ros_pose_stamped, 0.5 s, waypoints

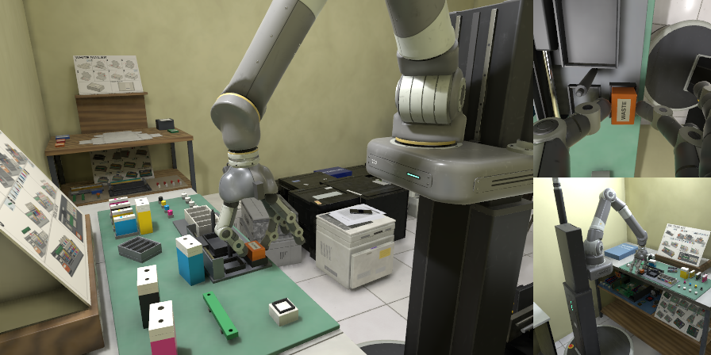R 462 -25 54, -7 -2 -100, -99 -13 7, 29, tips 0 -26 175, 30 95 176, 0 27 178, -30 95 176. Camera 650 628 394, -31 -91 -28, -94 33 -3
pose: {position: {x: 0.4615, y: -0.0253, z: 0.0537}, orientation: {x: 0.751, y: -0.659, z: -0.019, w: 0.028}}
gripper: {position: 0.0293}
thumb: {thumb_x: 0.0000, thumb_y: -0.0260, thumb_z: 0.1752}
index: {index_x: 0.0303, index_y: 0.0950, index_z: 0.1764}
middle: {middle_x: 0.0000, middle_y: 0.0266, middle_z: 0.1782}
ring: {ring_x: -0.0303, ring_y: 0.0950, ring_z: 0.1764}

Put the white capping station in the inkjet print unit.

pose: {position: {x: 0.4610, y: -0.0258, z: 0.0614}, orientation: {x: 0.751, y: -0.659, z: -0.019, w: 0.029}}
gripper: {position: 0.0346}
thumb: {thumb_x: 0.0000, thumb_y: -0.0292, thumb_z: 0.1752}
index: {index_x: 0.0303, index_y: 0.1159, index_z: 0.1639}
middle: {middle_x: 0.0000, middle_y: 0.0273, middle_z: 0.1774}
ring: {ring_x: -0.0303, ring_y: 0.1159, ring_z: 0.1639}
